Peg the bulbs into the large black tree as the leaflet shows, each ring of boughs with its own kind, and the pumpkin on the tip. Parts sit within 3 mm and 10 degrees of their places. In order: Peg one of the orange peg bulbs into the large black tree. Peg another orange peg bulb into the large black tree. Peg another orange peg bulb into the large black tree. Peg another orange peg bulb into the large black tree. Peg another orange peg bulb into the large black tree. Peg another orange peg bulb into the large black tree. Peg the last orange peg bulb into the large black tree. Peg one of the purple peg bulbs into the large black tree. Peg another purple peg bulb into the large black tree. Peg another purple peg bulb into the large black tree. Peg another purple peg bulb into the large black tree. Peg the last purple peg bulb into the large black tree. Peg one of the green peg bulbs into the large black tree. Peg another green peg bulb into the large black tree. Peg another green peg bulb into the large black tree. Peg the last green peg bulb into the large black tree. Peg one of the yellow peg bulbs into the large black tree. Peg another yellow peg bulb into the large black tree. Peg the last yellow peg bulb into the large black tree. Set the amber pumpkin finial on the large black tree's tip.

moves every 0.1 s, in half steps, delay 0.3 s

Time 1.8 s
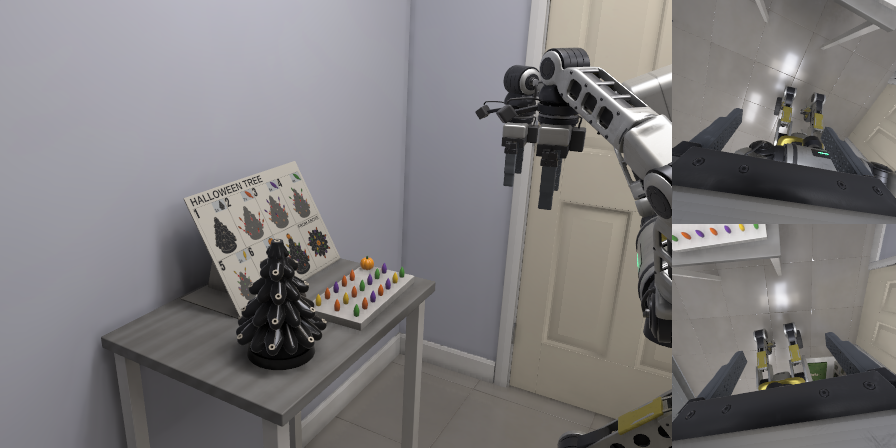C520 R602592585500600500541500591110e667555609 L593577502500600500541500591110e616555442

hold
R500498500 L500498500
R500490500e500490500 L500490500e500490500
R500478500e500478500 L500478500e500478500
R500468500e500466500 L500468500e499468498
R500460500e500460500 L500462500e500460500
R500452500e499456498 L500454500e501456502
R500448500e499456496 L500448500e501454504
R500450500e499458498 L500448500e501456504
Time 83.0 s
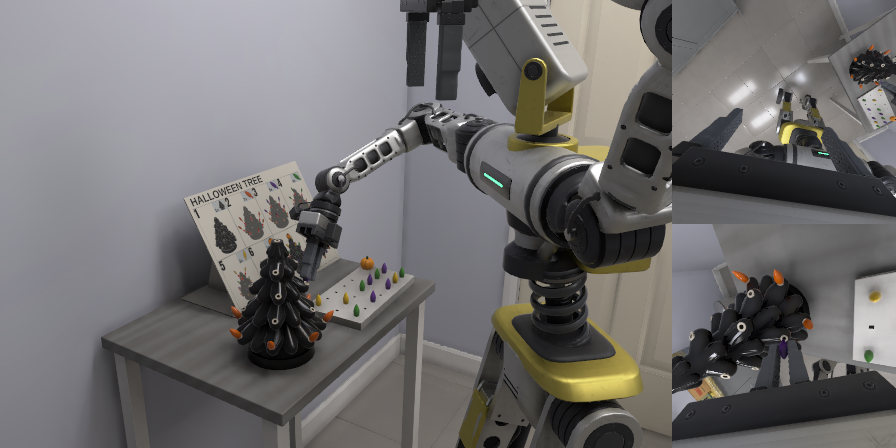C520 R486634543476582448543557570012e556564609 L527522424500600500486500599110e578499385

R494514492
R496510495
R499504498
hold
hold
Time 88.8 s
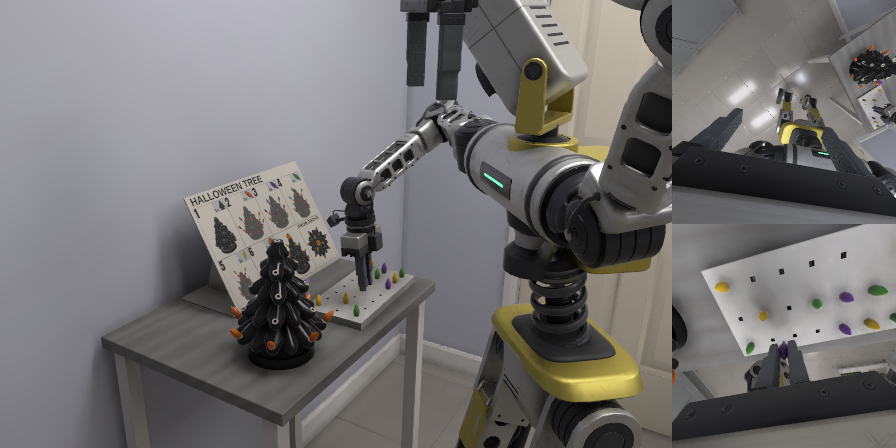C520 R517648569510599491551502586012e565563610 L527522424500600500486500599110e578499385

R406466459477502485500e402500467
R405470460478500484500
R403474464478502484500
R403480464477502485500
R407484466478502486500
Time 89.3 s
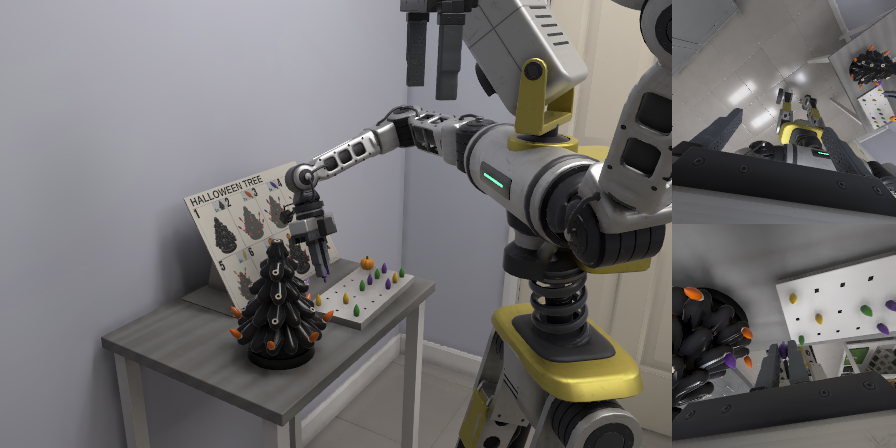C520 R490637557525592469554513583012e535565601 L527522424500600500487500599110e578499385

R411486468481502487500
R427490471487502489500
R446496477494502495500
R472504485
R493512490
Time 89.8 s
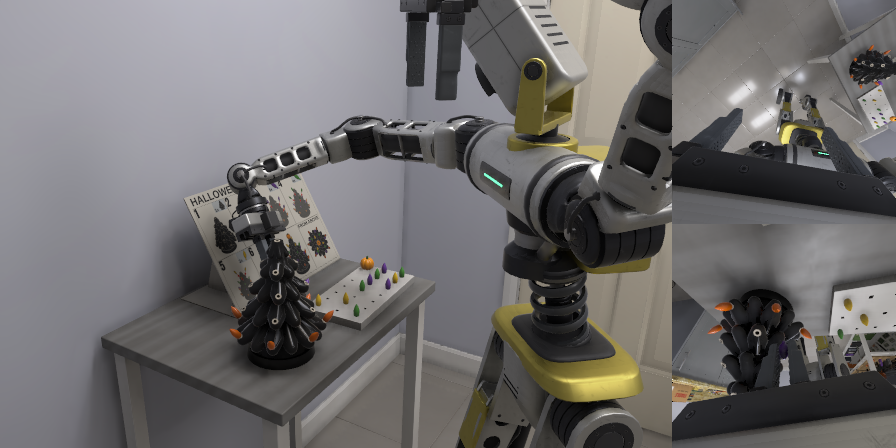C520 R465632548537579451557522579012e512570582 L527522424500600500486500599110e578499385

R501512494
R503506498500500500500
hold
R500500500
hold
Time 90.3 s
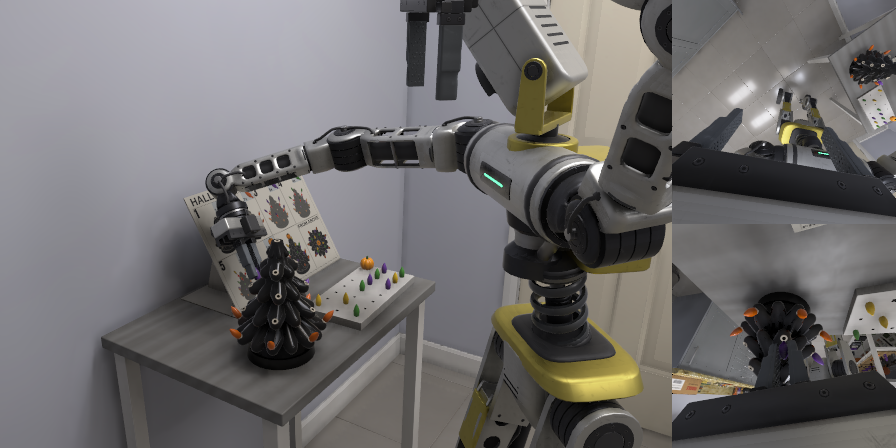C520 R460634544538578450558522578012e509572577 L527522424500600500487500599110e578499385

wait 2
R504506495
R507514493498500501500
R509516491
R506514491
R506514491
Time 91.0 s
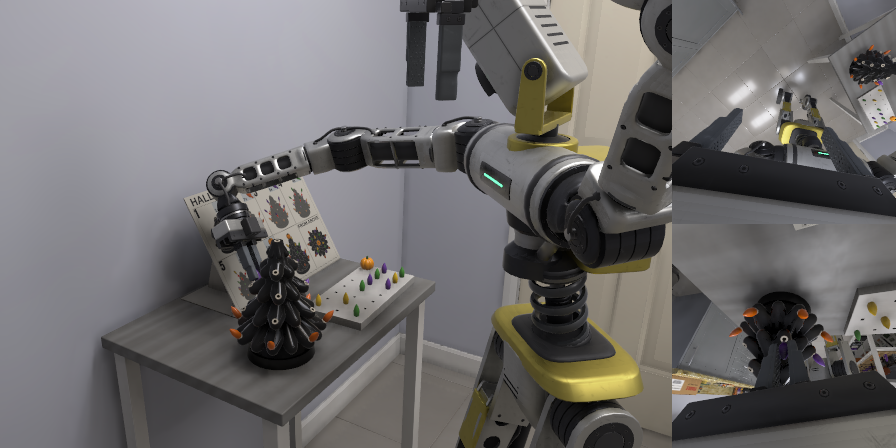C520 R461635543538578450558523578012e509572577 L527522424500600500486500599110e578499385

R506516491
R504510495
hold
hold
R499502498500500500514
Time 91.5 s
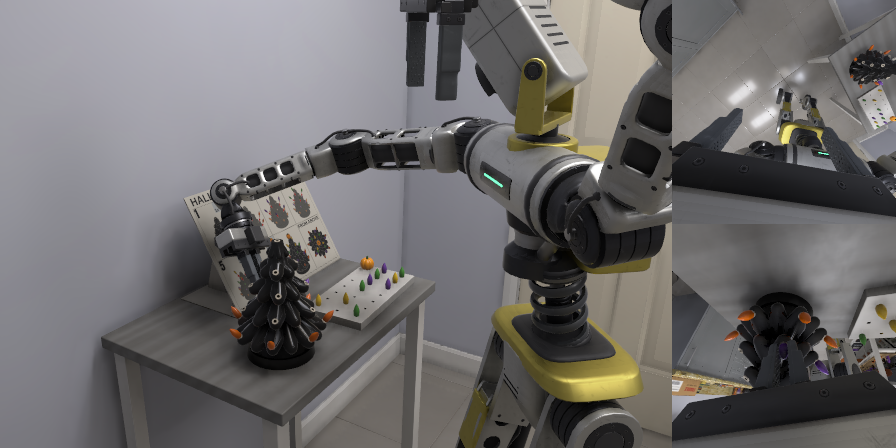C520 R463638541538577449558523578012e510574578 L527522424500600500486500599110e578499385

hold
hold
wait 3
R492480513
R485460523
R485458523e491476494
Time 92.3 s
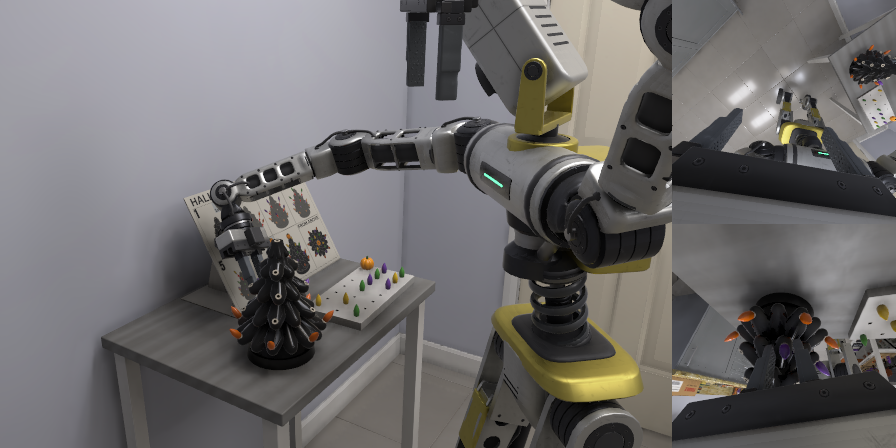C520 R462639541538577449558523578026e510574578 L527522424500600500486500599110e578499385

R494470522
R511484529504500502500
R532494538507500507500
R554502547515498514500
R569506559520498520500
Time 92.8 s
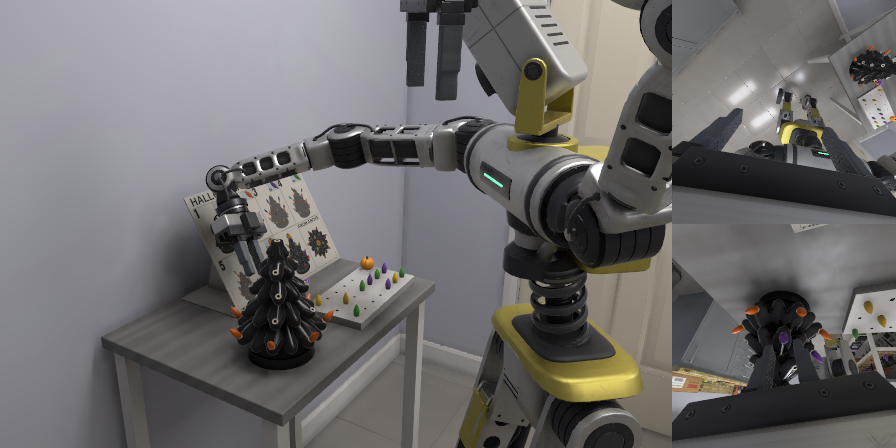C520 R460630546537578449558523578026e510569579 L527522424500600500486500599110e578499385

R576510564523498525500
R580512566526498526500
R581514565526498526500
R583514564526498526500
R583516564526498526500
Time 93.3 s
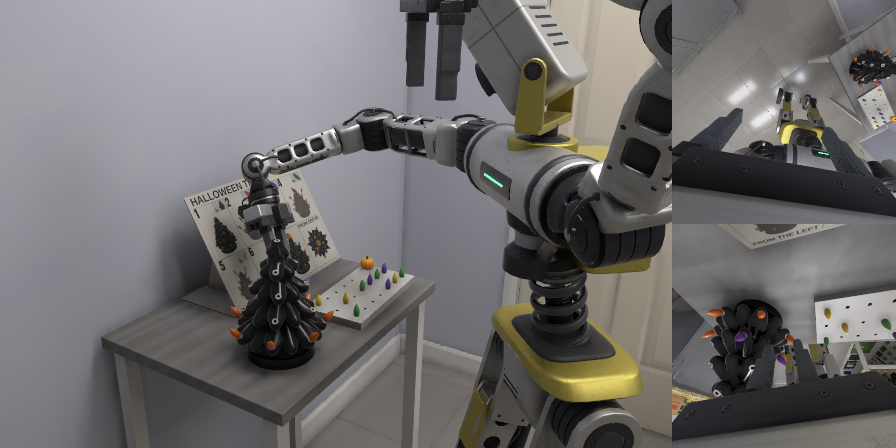C520 R476632561523590464553519583026e534564601 L527522424500600500486500599110e578499385

R580520563526498526500
R580524563526496526500
R580526563527496527500e626500501
R579530562527498527500e624496494
R576534558526498526500e617492485
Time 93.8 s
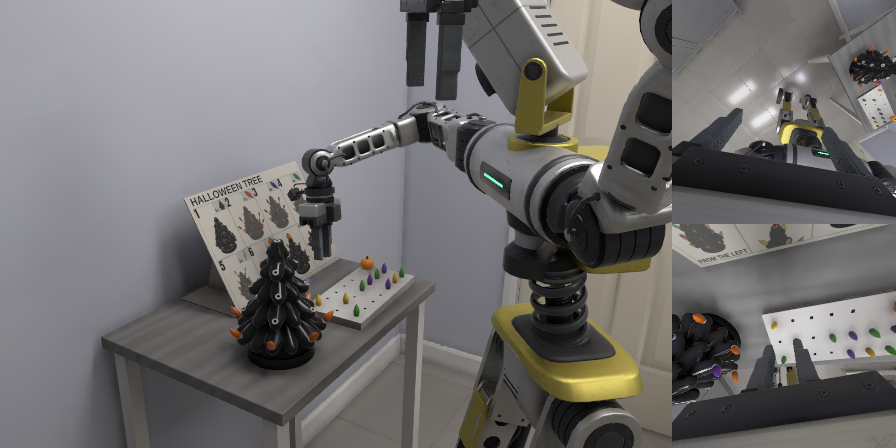C520 R496636577502599486549511587026e560563609 L527522424500600500486500599110e578499385

R569536551521498519500e595490481
R555534542515498514500
R533530525509500509500
R515526511
R505516504
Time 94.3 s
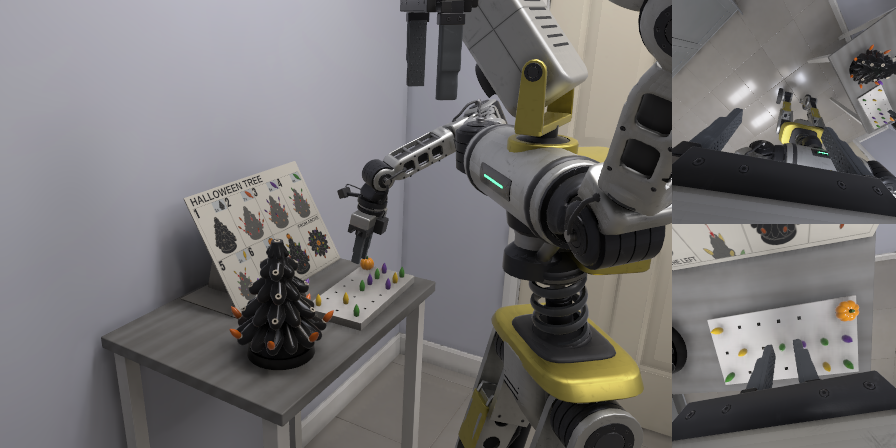C520 R517644592479597509545502589026e591562607 L527522424500600500487500599110e578499385

R502508503
hold
hold
hold
hold
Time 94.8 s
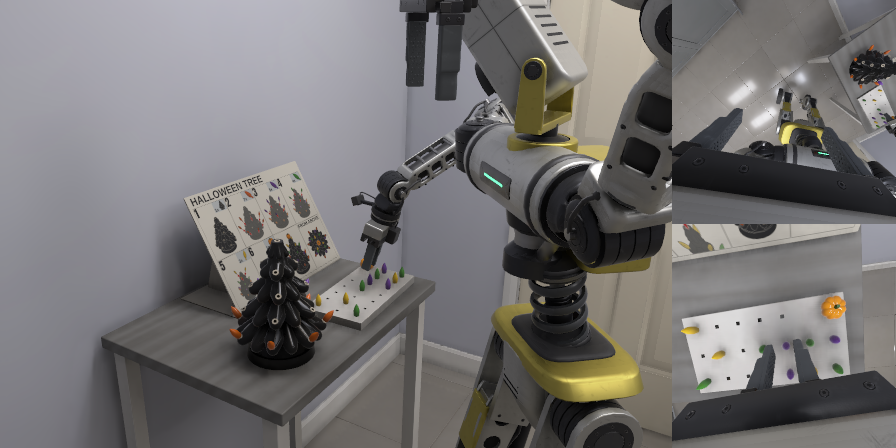C520 R522650596476596512545500589026e595561605 L527522424500600500486500599110e578499385

hold
R499522498
R499544498
R500546500e478514504
R502536499
R502522499
R500510500
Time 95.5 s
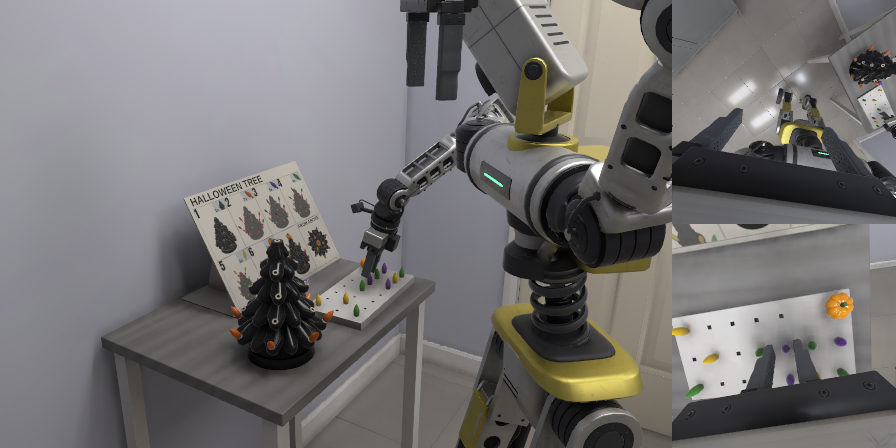C520 R521657596476596512545500589026e591563607 L527522424500600500486500599110e578500385

hold
hold
R500500500500500500474
hold
hold
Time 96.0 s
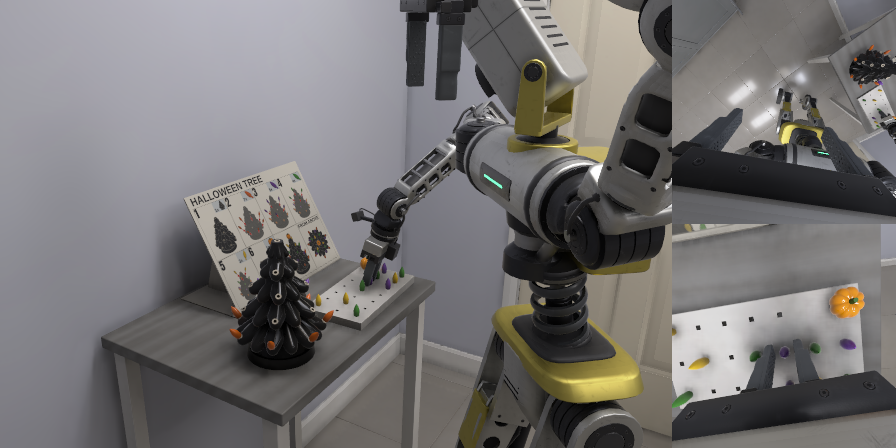C520 R522660596476596512545500589026e590564607 L527522424500600500487500599110e578500385

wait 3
R500478500
R500456500
R500444500e529486489
R495442496500498497500e523490491
R477444485501498494500e496496501
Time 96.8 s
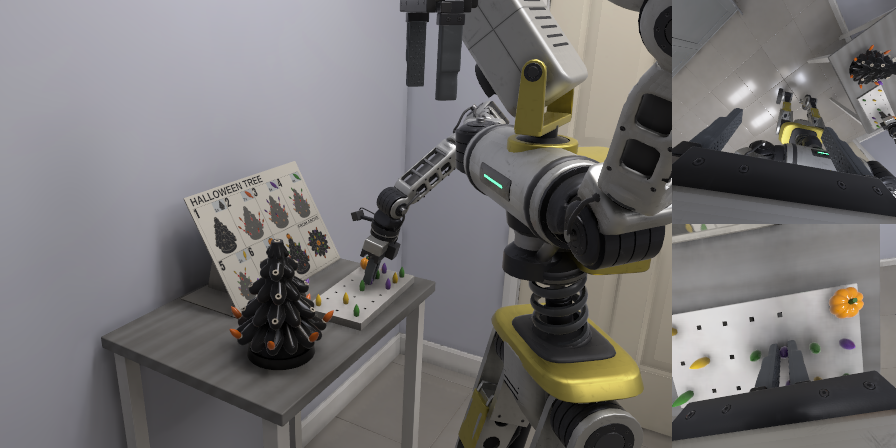C520 R521658596476596512545500589012e591563607 L527522424500600500486500599110e578500385

R456450470501496492500e458506510
R438452458503496488500e420510523
R428454451503494483500e393510523
R423458447503494483500e377510514
R420462444503494483500
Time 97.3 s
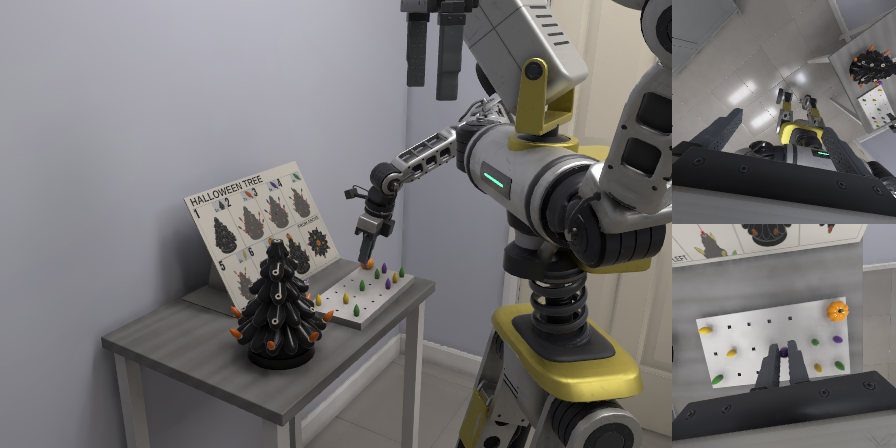C520 R517643593479597512544498590012e591561607 L527522424500600500486500599110e578499385

R420464444503494483500
R420464444503494483500
R421466441504494485500
R421470438504494485500
R423474434503492483500e385486447 Le499500498
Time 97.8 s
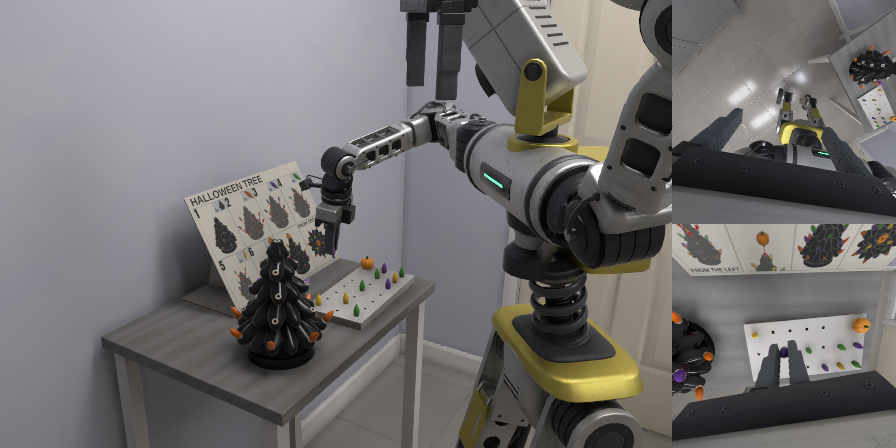C520 R494631577495599514537488592012e553563608 L527522424500600500487500599110e578500385

R424476432501492484500
R425478431502494486500
R427484427504494485500
R432492423504494485500
R436500418504494485500
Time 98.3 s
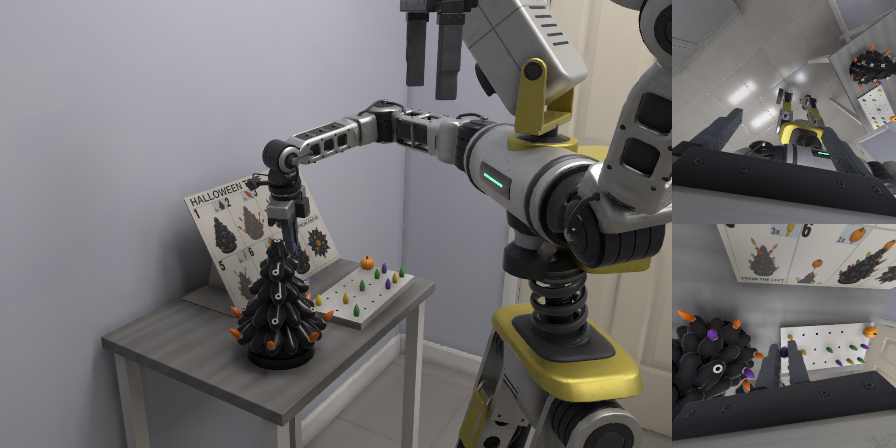C520 R473624560509598517529481594012e522561593 L527522424500600500486500599110e578499385

R442510416501494484500
R450518413501492484500
R459528412502494486500
R466536416505494489500
R477536430503496493500
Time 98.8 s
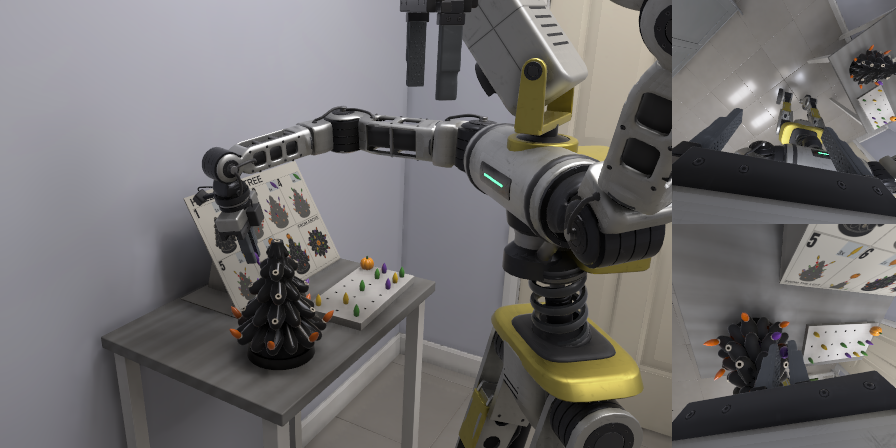C520 R456623539524595520520475595012e501563564 L527522424500600500486500599110e578499385

R488532449500498497500
R497524475
R505520494
R506512501500500500500
hold
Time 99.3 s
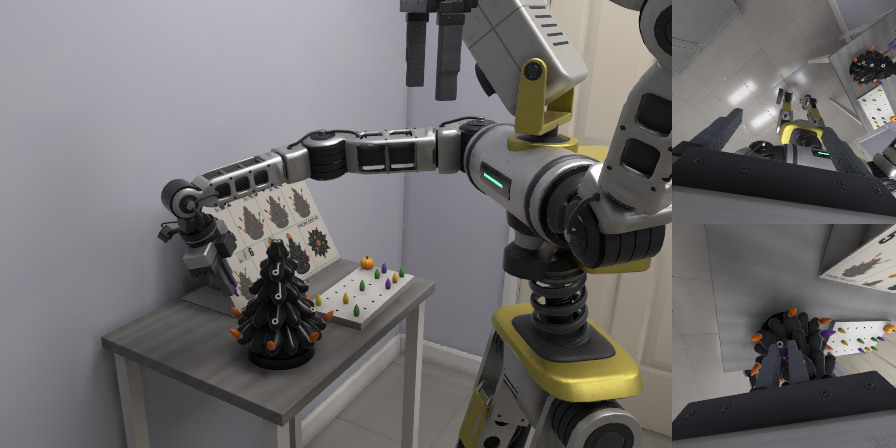C520 R450632520530593523514472595012e496569541 L527522424500600500486500599110e578499385

R500502500
hold
hold
hold
hold
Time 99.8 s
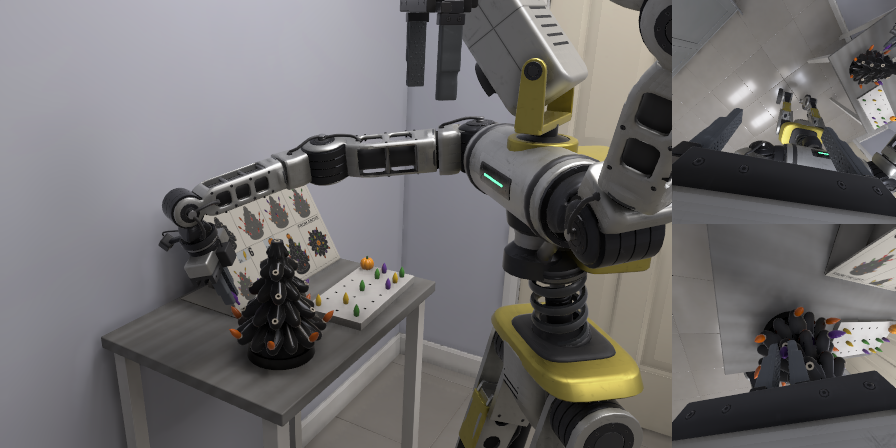C520 R451634520530593523514472595012e496569542 L527522424500600500486500599110e578499385

R504506502
R510514503
R511516505
R510514503
R510514503
R510516503
R507510503
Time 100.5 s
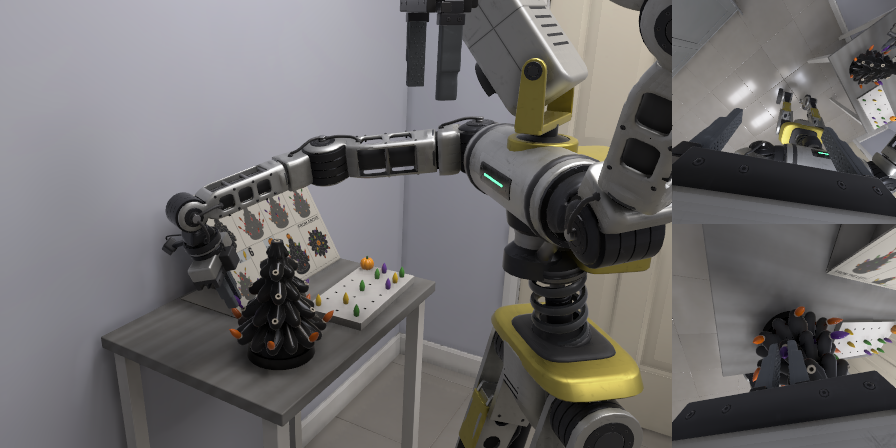C520 R452636520530593523514472595012e496570544 L527522424500600500486500599110e578500385

hold
hold
R501502502502500499514
hold
hold
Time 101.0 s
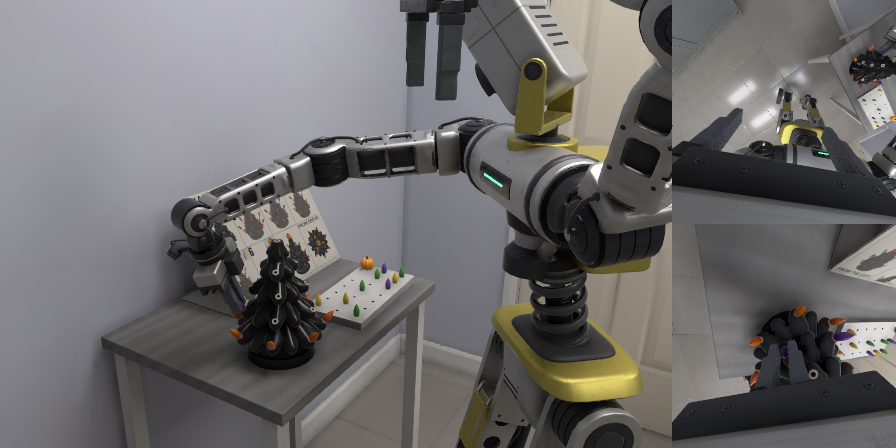C520 R454639521530593523515472595012e497571546 L527522424500600500486500599110e578500385

hold
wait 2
R486478495
R471458491
R471456491
R483464500
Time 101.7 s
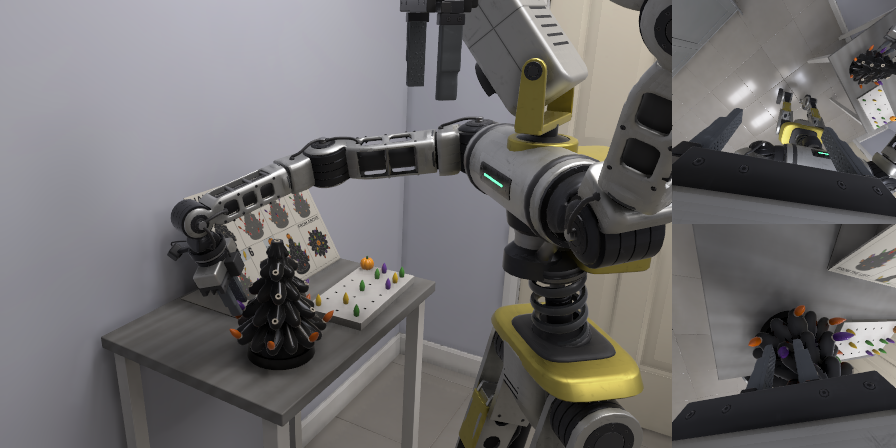C520 R454639521531592523514471595026e497572546 L527522424500600500486500599110e578500385

R498466521498500501500
R509460543497502502500
R522454565497504502500
R533450580495506504500
R546456588494508505500
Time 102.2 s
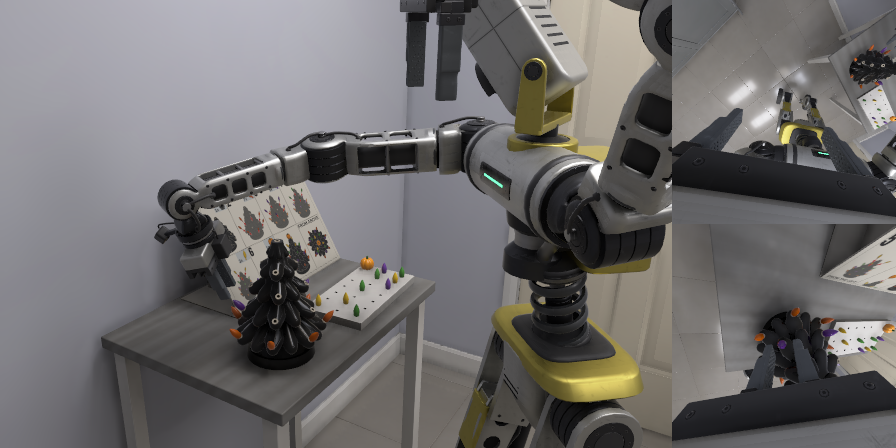C520 R449629521530592523514472595026e496567542 L527522424500600500486500599110e578500385

R559466588494510505500e555472621
R569480586494510505500e566484615
R577496580492508503500e578496609
R581510575492508503500
R585518570494508505500
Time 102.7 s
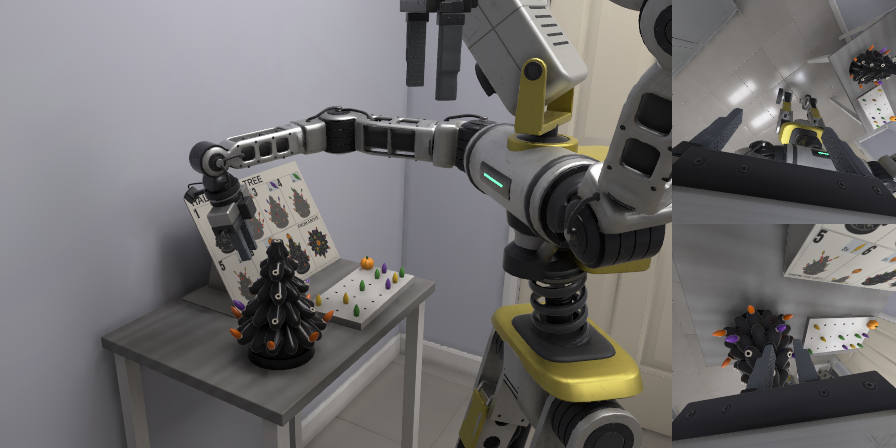C520 R461617544527595516522478595026e509559578 L527522424500600500487500599110e578499385

R587526563494508505500
R590532561494510505500
R590538556494510505500
R589542552494508505500
R589546549492508503500
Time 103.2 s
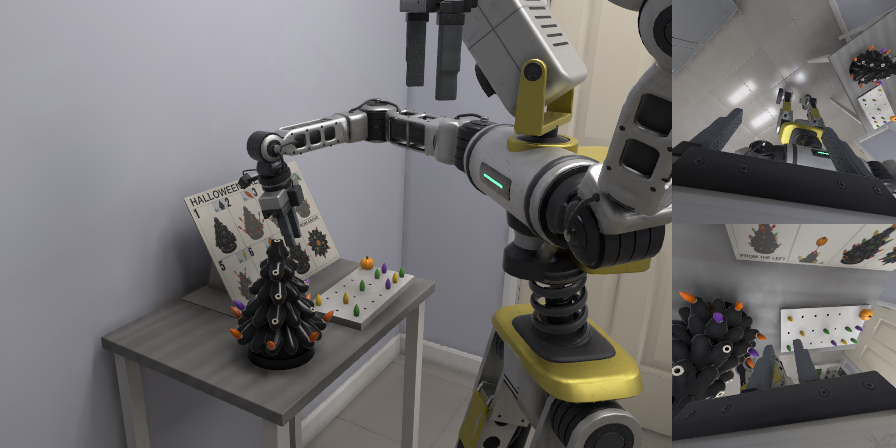C520 R484621563523597508530485594026e534562600 L527522424500600500487500599110e578500385

R590546546492508506500
R592548545492508506500
R590550543494508505500
R588552543494508505500e604494501
R586552541494508505500e599494493
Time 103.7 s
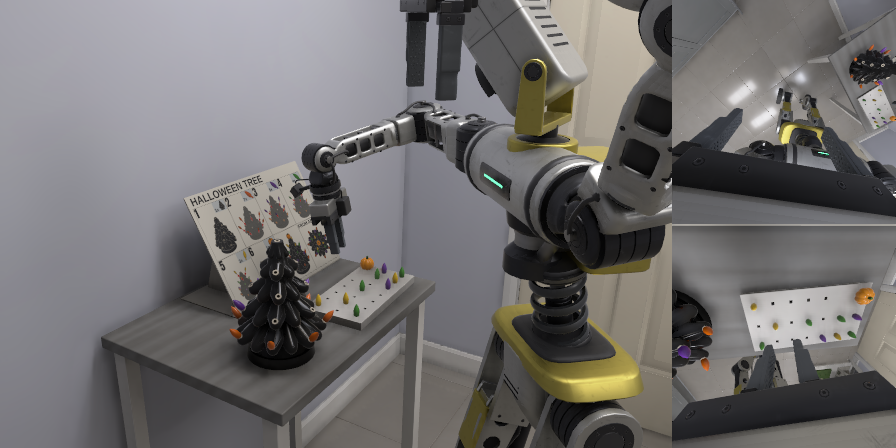C520 R508632576518598500538493592026e564563610 L527522424500600500486500599110e578500385

R576546537495506504500e582492490
R560540528e555490490
R537532518500502500500
R519524509
R505512504
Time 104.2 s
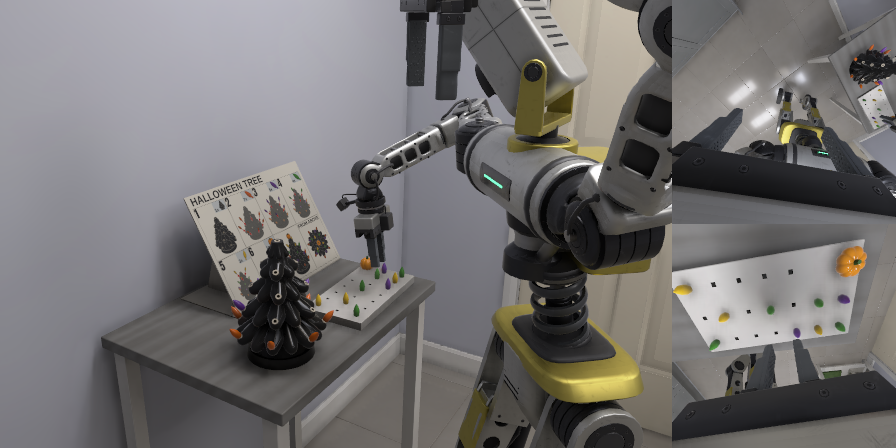C520 R530646587513599493544500590026e587561608 L527522424500600500487500599110e578499385

R500506500
R500502500
hold
R500500500
hold
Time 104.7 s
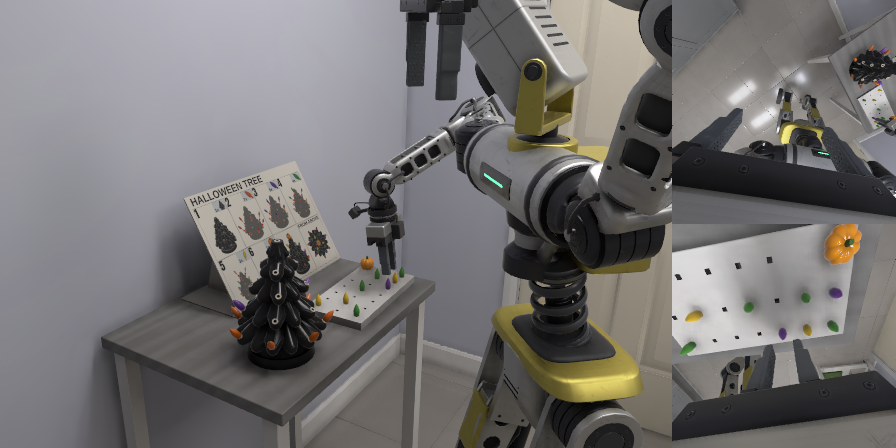C520 R534650588513599493545500589026e587560608 L527522424500600500486500599110e578500385

hold
R500522500
R500544500
R500546503
R498534501
R500520500
R502510499
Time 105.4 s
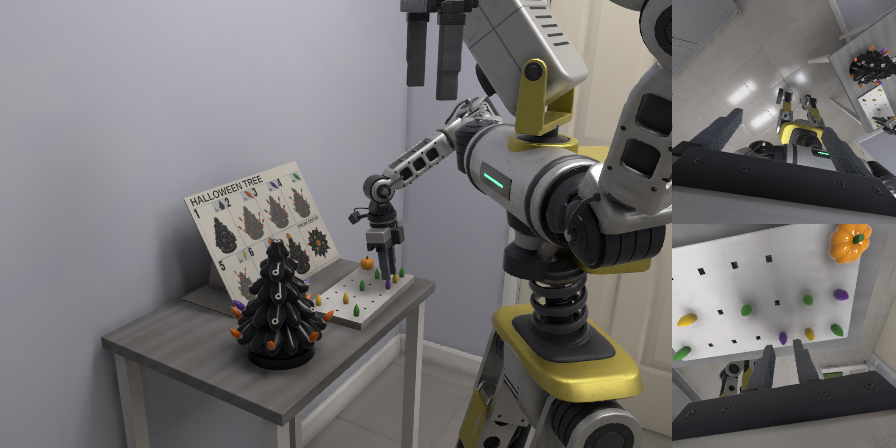C520 R534656589514599493545500589026e583561609 L527522424500600500486500599110e578500385

R500504500
hold
hold
R500500500500500500474
hold
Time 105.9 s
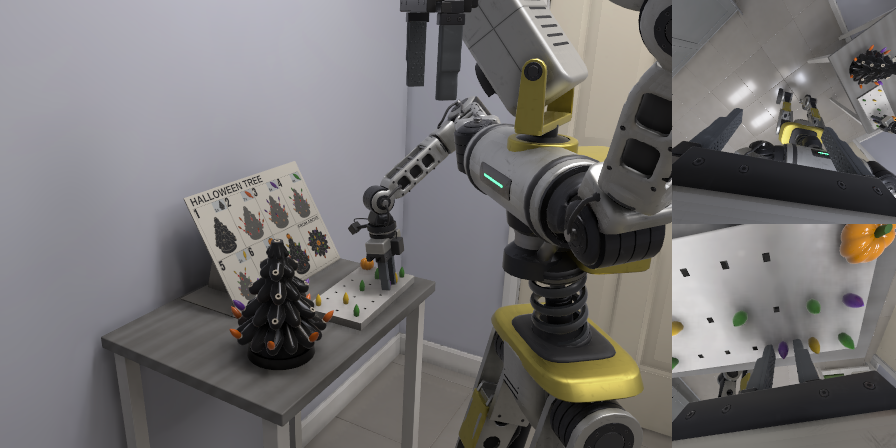C520 R534660589514599493545500589026e581561609 L527522424500600500486500599110e578500385

hold
hold
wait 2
R500480500
R500462500e529500496
R499462496
